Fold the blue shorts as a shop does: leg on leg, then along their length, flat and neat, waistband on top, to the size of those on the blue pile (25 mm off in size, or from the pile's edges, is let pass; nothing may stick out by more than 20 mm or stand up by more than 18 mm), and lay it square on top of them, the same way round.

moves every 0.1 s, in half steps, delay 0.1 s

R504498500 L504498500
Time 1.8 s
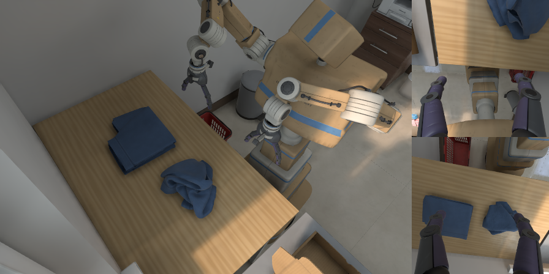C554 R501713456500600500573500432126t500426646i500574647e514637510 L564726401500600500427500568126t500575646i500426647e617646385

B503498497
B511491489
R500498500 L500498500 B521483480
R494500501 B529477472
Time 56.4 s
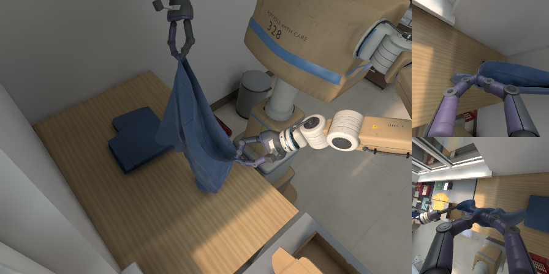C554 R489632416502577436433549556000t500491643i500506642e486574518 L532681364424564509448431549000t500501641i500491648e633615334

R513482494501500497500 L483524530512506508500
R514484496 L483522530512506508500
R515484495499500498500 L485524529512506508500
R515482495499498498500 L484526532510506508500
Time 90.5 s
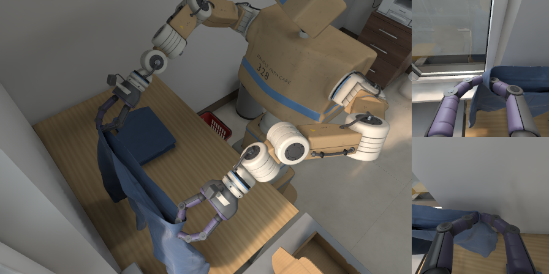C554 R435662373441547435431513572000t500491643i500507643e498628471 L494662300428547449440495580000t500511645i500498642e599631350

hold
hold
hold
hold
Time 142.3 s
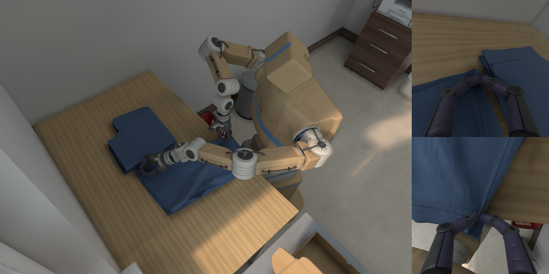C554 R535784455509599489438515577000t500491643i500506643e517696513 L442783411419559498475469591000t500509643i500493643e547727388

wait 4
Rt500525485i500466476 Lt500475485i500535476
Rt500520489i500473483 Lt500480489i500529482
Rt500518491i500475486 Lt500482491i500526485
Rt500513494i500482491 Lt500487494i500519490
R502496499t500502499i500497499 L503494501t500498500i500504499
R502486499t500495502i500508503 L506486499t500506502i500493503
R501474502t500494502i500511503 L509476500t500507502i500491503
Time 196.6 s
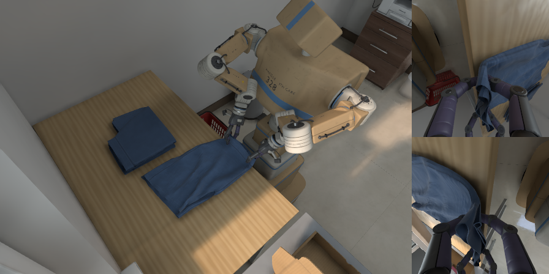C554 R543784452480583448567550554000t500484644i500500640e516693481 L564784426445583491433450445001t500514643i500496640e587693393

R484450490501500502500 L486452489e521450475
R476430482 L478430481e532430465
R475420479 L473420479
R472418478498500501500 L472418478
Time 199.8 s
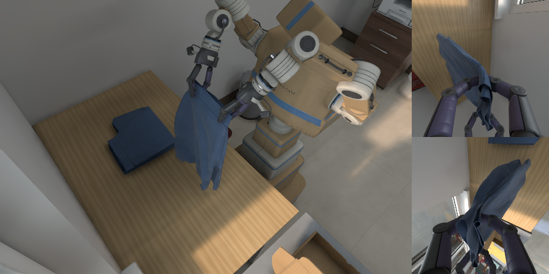C554 R501671418474579444563557552000t500484644i500500640e529637507 L522671392440579487436443448001t500514644i500496640e615636402

L503498501
hold
hold
hold
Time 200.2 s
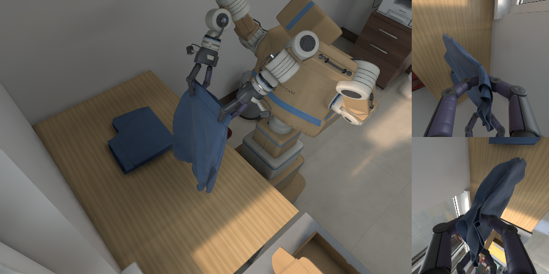C554 R500670418474579444563558552000t500484644i500500640e530637507 L522671391440579487436443448001t500514644i500496640e615636403

hold
L505498502
hold
hold
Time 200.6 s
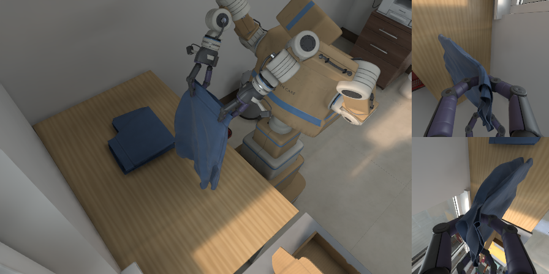C554 R500670418474579444563558552000t500484644i500500640e530636507 L522671391440579487436443448001t500514644i500496640e615636403

L503498501
hold
hold
hold
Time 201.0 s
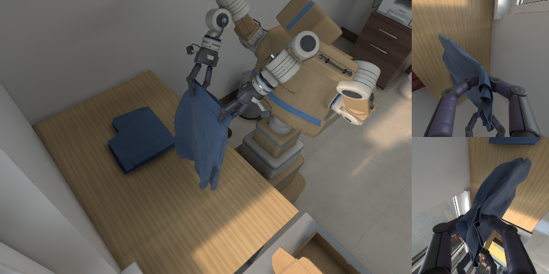C554 R500670418474579444563558552000t500484644i500500640e530637507 L522671391440579487436443448001t500514644i500496640e615636403

hold
hold
hold
hold
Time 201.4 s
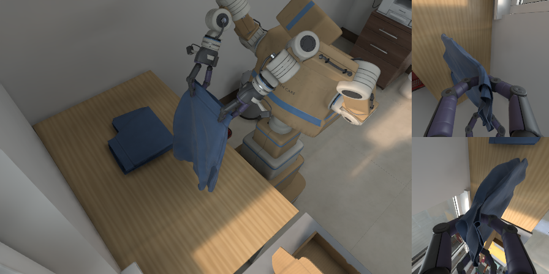C554 R500671418474579444563558552000t500484644i500500640e530637507 L522671391440579487436443448001t500514644i500496640e615636403

hold
hold
hold
hold
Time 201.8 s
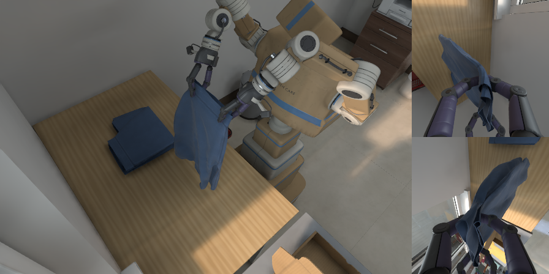C554 R500670418474579444563558552000t500484644i500500640e530637507 L522671391440579487436443448001t500514644i500496640e615636403

hold
hold
hold
hold
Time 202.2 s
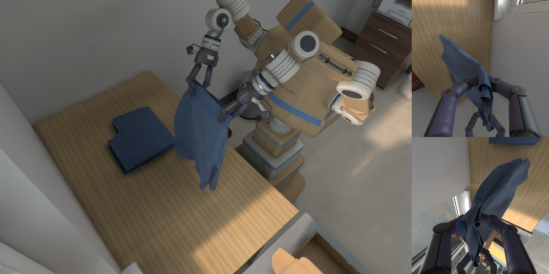C554 R500671418474579444563558552000t500484644i500500640e530637507 L522671391440579487436443448001t500514644i500496640e615636403

hold
hold
hold
hold
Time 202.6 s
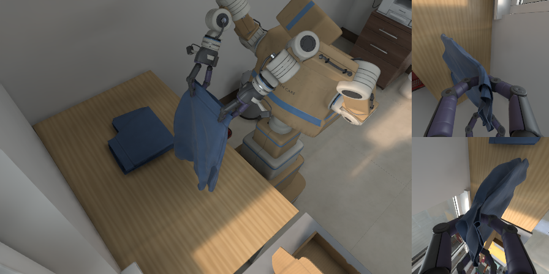C554 R500671418474579444563558552000t500484644i500500640e530637507 L522671391440579487436443448001t500514644i500496640e615636403

hold
hold
hold
hold
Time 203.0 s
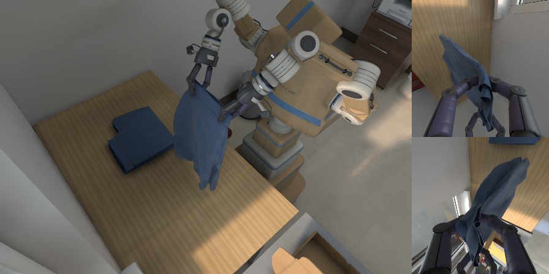C554 R500670418474579444563558552000t500484644i500500640e530637507 L522671391440579487436443448001t500514644i500496640e615636403

hold
hold
hold
hold
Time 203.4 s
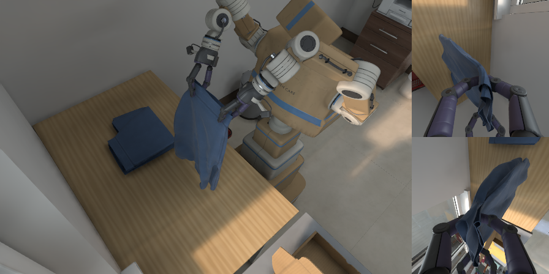C554 R500671418474579444563558552000t500484644i500500640e530637507 L522671391440579487436443448001t500514644i500496640e615636403

hold
hold
hold
hold
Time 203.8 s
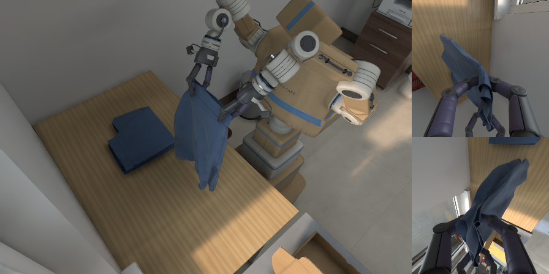C554 R500671418474579444563558552000t500484644i500500640e530637507 L522671391440579487436443448001t500514644i500496640e615636403

hold
hold
hold
hold
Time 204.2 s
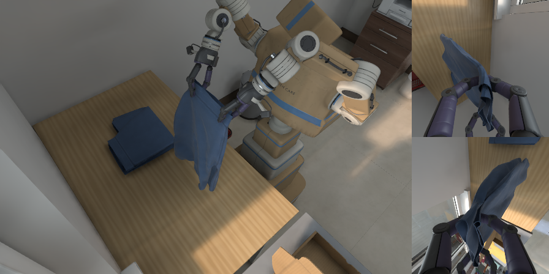C554 R500671418474579444563558552000t500484644i500500640e530637507 L522671391440579487436443448001t500514644i500496640e615636403

hold
hold
hold
hold
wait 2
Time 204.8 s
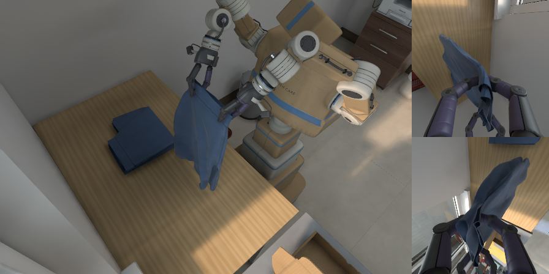C554 R500671418474579444563558552000t500484644i500500640e530637507 L522671391440579487436443448001t500514644i500496640e615636403

hold
hold
hold
hold
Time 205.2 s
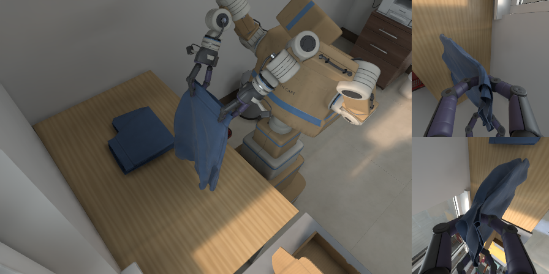C554 R500671418474579444563558552000t500484644i500500640e530637507 L522671391440579487436443448001t500514644i500496640e615636403

hold
hold
R498510501 L499510498
R494522496 L494522496
R490528493499500498500 L490528493
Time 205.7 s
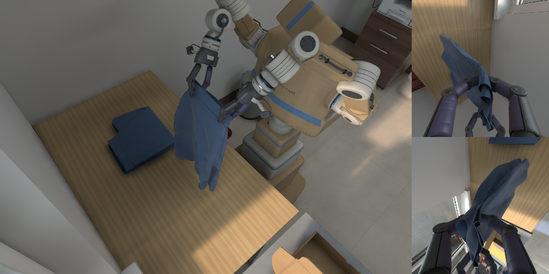C554 R500671418474579444563558552000t500484644i500500640e529637507 L522671391440579487436443448001t500514644i500496640e615637402

R491528495 L492526493
R492526497 L493526494
R497524497 L496526495
R505522506500500500500 L506524504
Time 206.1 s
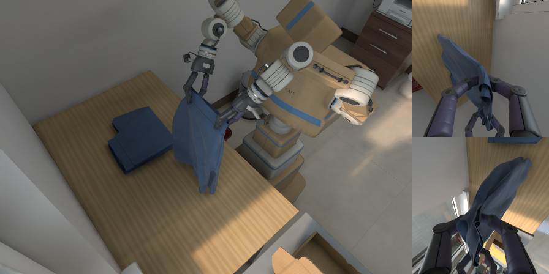C554 R498678416475579444564557552000t500484644i500500640e524640507 L519678389440579487436443448001t500514644i500496640e614639398

R516518515 L517520514502500499500
R524518520501500497500 L524516520
R524518520503500497500 L526518519501500497500
R522518519 L525518517503500497500
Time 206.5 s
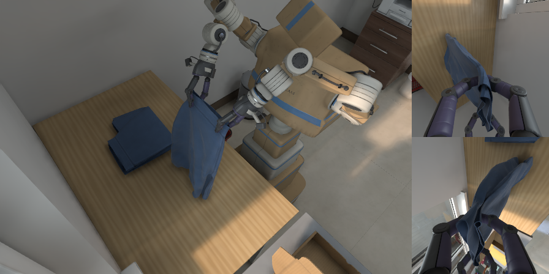C554 R500683418475579444564557552000t500484644i500500640e521641510 L521683391440579487436444448001t500514644i500496640e616640394

R522520519503500497500 L524520518503500497500
R524520520503500497500 L524522518503500497500
R525522521503500497500 L525522521503500497500
R528524522503500497500 L528522522502500495500
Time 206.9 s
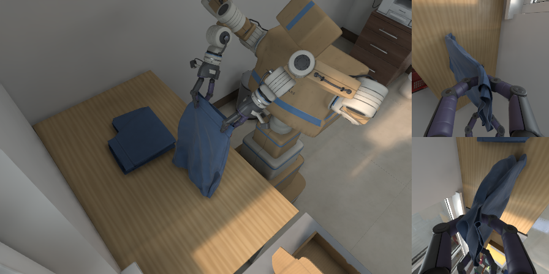C554 R505688421477581446565554553000t500484644i500500640e518642513 L526688395442581489435446447001t500514644i500496640e619641390

R528524522504500494500 L528524522504500494500
R526524523e491504509 L527524521
R525524521505500496500e493504508 L526526519505500496500
R525524521505500496500e492506506 L527524521505502496500
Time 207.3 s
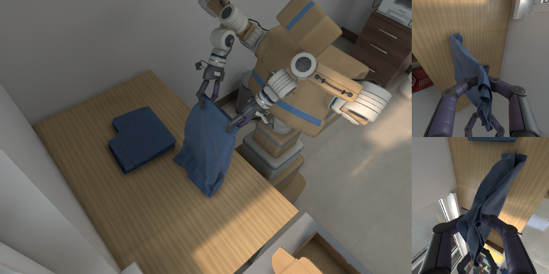C554 R510694426479582447567551554000t500484644i500500640e515643515 L531694399445583490434449445001t500514644i500496640e620642388

R527524521505500496500 L527524521503502497500
R527524521503500497500 L527524521502500495500
R525524521502498495500 L527524521504500494500
R526524523504498494500 L525524521505500496500
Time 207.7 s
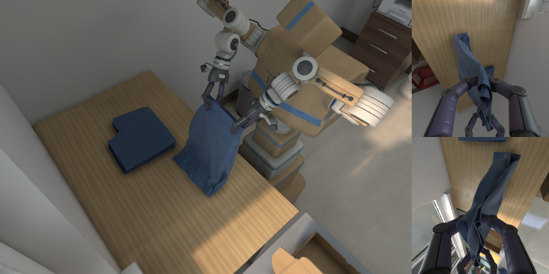C554 R515699429481584450568548555000t500484644i500500640e514644517 L536699403446584492432452445001t500514644i500496641e622644385

R525524521505500496500 L525524521503500497500
R525524521503500497500 L527524521503500497500e502502495
R527524521503500497500 L527524521504500494500
R528524522505500496500 L527524521504500494500
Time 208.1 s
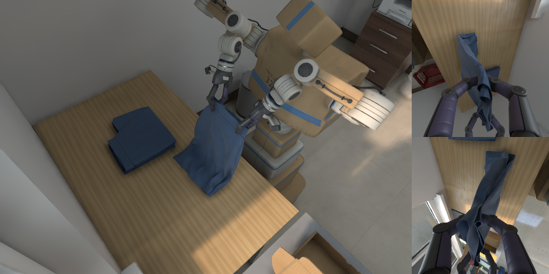C554 R520705434485586451570544556000t500484644i500500640e511646518 L542705408449586494431455443001t500514644i500496641e623645383

R525524521505500496500 L527524521505500496500
R525524521505500496500 L527524521503502497500
R525522521503500497500 L527524521503502497500
R525522521502500495500 L527524521505500496500
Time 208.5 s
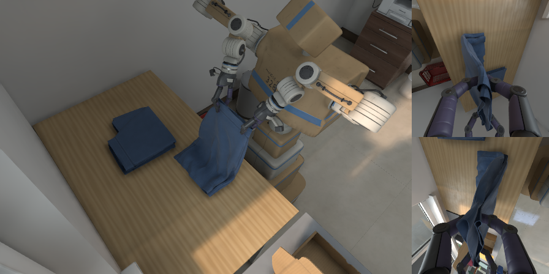C554 R526711439487588454571541557000t500484644i500500640e510647518 L547711412452588497429459442001t500514643i500496641e623646381

R525522521504500494500 L525522521504500494500
R521518517 L521518517502500495500
R517512512503500497500 L517512512503500497500
R510504508 L510504507
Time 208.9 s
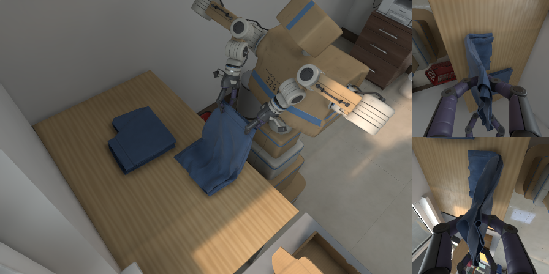C554 R530716443490589456572537558000t500484644i500500640e509649518 L552716416455589499428463442001t500514643i500496641e622648381

hold
Lt500472484
hold
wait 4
R497510499502500499500 L499510498501500497500
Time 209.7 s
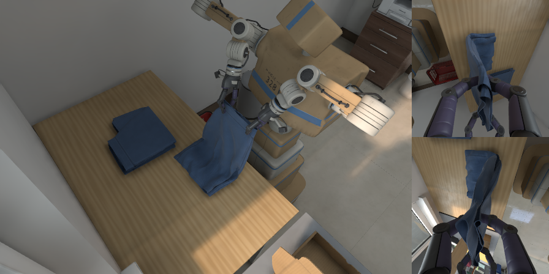C554 R531717443491589456573536558000t500484644i500500640e508649518 L553717417456590500428464441001t500513644i500496641e622648380

R493524494504500498500 L496524495503500497500
R492530493503500497500 L493530494503500497500
R492528493503500497500 L495528494503500497500i500533477
R493528494503498497500e491516491 L495528494503500497500
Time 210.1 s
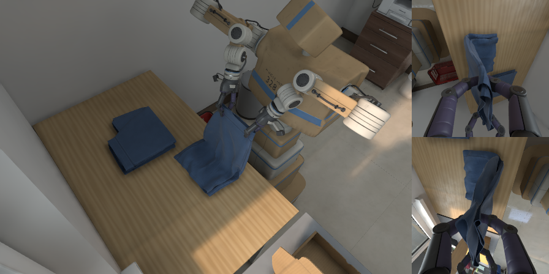C554 R530722442492590458573534559000t500484644i500500640e507652516 L552722416458591501427466441001t500513644i500496641e620651379

R492528493503498497500 L492528493503500497500
R485522487505500496500 L485524487503500497500t500471483
R476518480505500496500 L477520480505498496500
R471516476505498496500 L474516477505498496500
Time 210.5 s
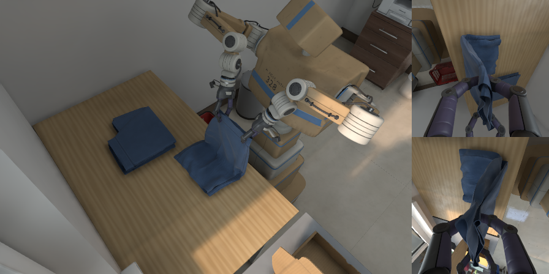C554 R528728440495592461574530561000t500484644i500500640e505655513 L549728414460592503426470440001t500513644i500496641e617655377

R470514474504498494500 L473516475505498496500
R471514476502500495500 L473514475505498496500
R471514476503500497500 L473514475504500494500
R470516474505500496500 L473516475504500494500e481512507
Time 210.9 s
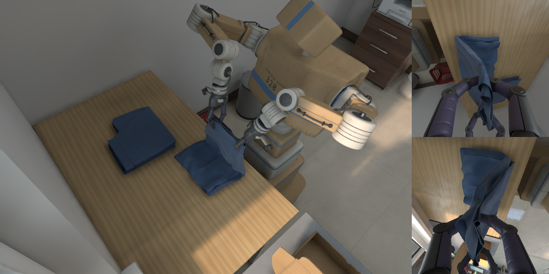C554 R521732434500593464574524562000t500484644i500500640e504659510 L543732408464593506426475438001t500513644i500496641e614659376

R470516474505498496500 L471516476505498496500
R472516478503498497500 L474516477503498497500
R475516479501500497500 L477518478503498497500
R476518480501500497500 L477516480
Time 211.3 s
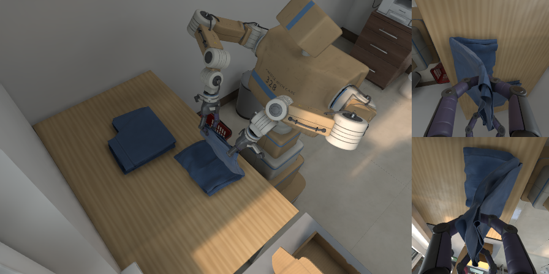C554 R515736429503594467574520564000t500484644i500500640e505663505 L537736403468594509425481437001t500513644i500496641e610662378

R477518478503500497500 L477518480502498499500
R477518478503500497500 L477518480503498497500
R477518478501498497500 L477518478
R475518479501498497500 L477518480503500497500
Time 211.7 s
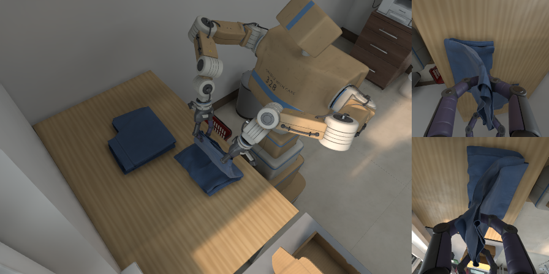C554 R509741424506595469575516564000t500484644i500500640e506666500 L532741398470595510425484435001t500513644i500496641e606665379

R476516482 L480516481
R487508491502500499500 L489508490502498499500
hold
L503496501
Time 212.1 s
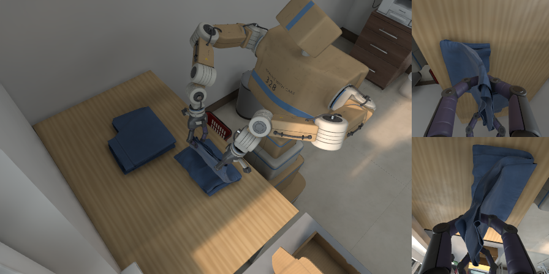C554 R505745419508595471574514566000t500484644i500500640e508669495 L527745394472595512425487435001t500513644i500496641e602668381

hold
hold
R501498502
hold
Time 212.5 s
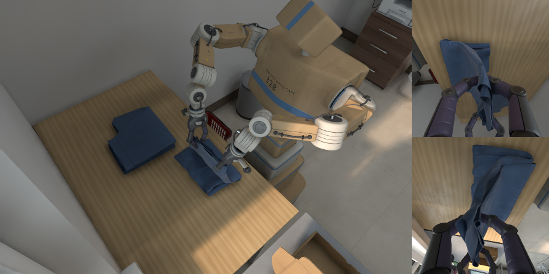C554 R505745419508595471574514565000t500484644i500500640e508669495 L527745394472595512426487435001t500513644i500496641e602668381

hold
hold
L504498505
R505496506 L507498506 B502500500
R508496507 L510498507 B504500500
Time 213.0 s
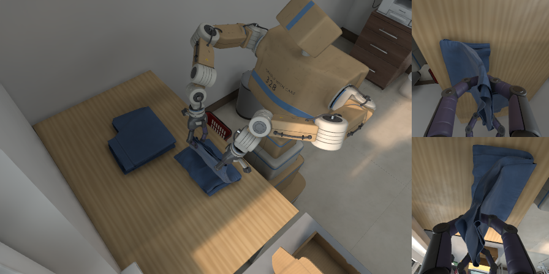C554 R505745419508595471574514565000t500484644i500500640e508670494 L527745394472595512426486434001t500513644i500496641e602669381

R510498508 L510498507 B505500500
R513498509 L513498509 B506500500
R517498514 L517496512 B508500500
R518496516 L517496514 B510500500
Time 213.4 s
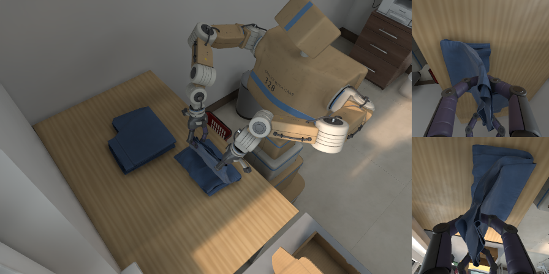C554 R505745419508595471574514565000t500484644i500500640e506669495 L528745394472595512426486434001t500513644i500496641e601668379

R519498518 L520496515 B512500500
R521498517 L523498516 B513500500
R524496518 L524498518 B514500500
R524496520 L524496520 B515499500
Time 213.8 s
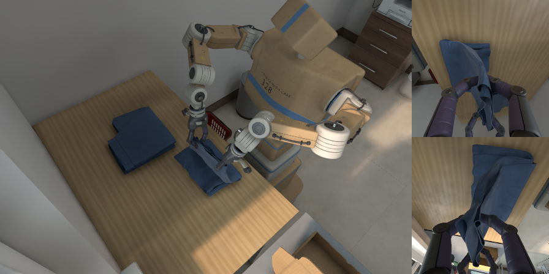C554 R505745419508595471574514565000t500484644i500500640e500669495 L527745394472595512426486434001t500513644i500496641e600668374

R527496521 L527496521 B515499500
R526498523 L528498522 B516500500
R528498522 L528496522 B516500500
R530496521e498494510 L530498521 B517500500
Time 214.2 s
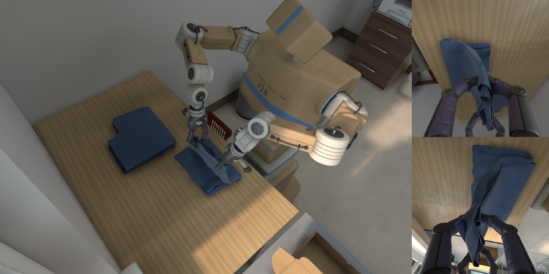C554 R505745420508595470574514565000t500484644i500500640e493669494 L527744394472595512426486434001t500513644i500496641e598668368

R528498522e500492509 L528498522e509494496 B517500500
R526498523 L528496522 B517500500
R526496523 L527496521 B516500500
R527496521 L527498521 B515500500
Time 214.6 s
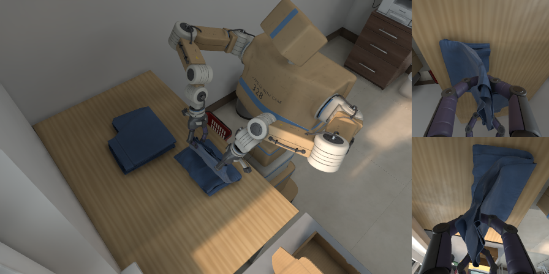C554 R505745419508595471574514565000t500484644i500500640e487667492 L527745394472595512426486434001t500513644i500496641e595666362

R526498519 L526498519 B515500500
R524498520 L526498519 B514500500
R522496519 L522496519 B513500500
R519496518 L518496516 B512499500
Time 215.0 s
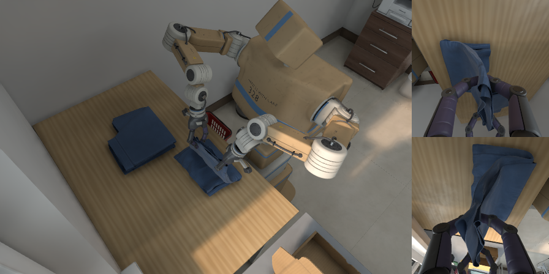C554 R505745419508595471574514565000t500484644i500500640e481667490 L528745394472595512426486434001t500513644i500496641e592666357

R517498514 L517496514 B511499500
R517498512 L517498512 B509500500
R514498511 L516498510 B508500500
R513496509 L513498509 B506500500
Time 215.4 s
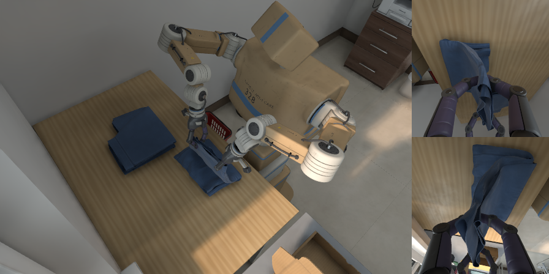C554 R505745419508595471574514565000t500484644i500500640e477667488 L527745394472595512426486434001t500513644i500496641e589666353

R508496507 L508498507 B504500500
B503500500
L503496503
hold
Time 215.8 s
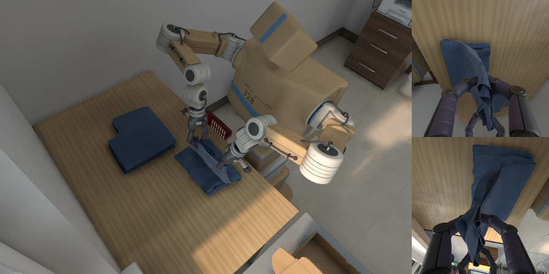C554 R505744419508595471574514565000t500484644i500500640e475666487 L527745394472595512426486434001t500513644i500496641e587665352

hold
hold
hold
hold
R493510494503500497500 L495510494503500497500
